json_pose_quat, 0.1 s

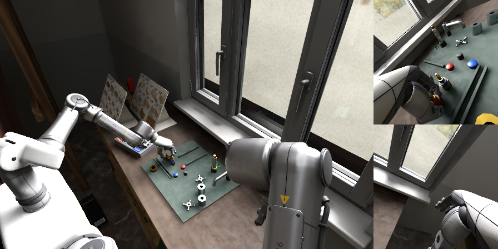R 455 -481 1224, 0 1 -100, 88 -48 0, 104, tips 9 -10 133, 25 112 135, 7 113 135, -11 113 131. L 642 217 809, 0 0 -100, -80 60 0, 18, tips 16 -33 134, 26 -67 135, 7 -67 135, -11 -44 65. Base. Camera 101 -566 1690, 55 61 -57, 71 -70 -5
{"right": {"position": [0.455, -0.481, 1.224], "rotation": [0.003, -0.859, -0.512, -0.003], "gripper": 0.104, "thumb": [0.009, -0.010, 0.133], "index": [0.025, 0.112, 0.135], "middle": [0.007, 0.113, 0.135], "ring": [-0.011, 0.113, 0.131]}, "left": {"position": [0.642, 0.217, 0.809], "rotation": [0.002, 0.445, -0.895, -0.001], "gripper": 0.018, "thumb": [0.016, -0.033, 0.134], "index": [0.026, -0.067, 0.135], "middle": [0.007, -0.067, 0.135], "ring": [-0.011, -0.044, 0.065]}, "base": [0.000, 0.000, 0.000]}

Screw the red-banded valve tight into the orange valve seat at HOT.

{"left": {"position": [0.642, 0.216, 0.819], "gripper": 0.003, "thumb": [0.016, -0.045, 0.130], "index": [0.025, -0.061, 0.133], "middle": [0.007, -0.062, 0.132], "ring": [-0.011, -0.045, 0.062]}}
